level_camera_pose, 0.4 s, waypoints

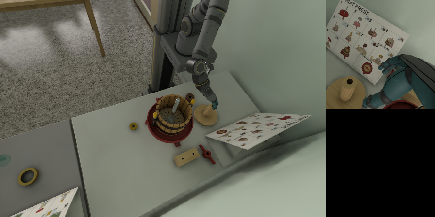R 305 613 387, 30 94 18, 50 0 -86, 66, tips 12 0 105, 20 78 105, 6 79 105. Base. Camera 832, 10 88 47, 99 -11 0
R576653347530594518550500414066t500500500i500500500m500500500 B500500500

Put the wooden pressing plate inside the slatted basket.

R588669350543587525551500414067t500501500i500499500m500499500
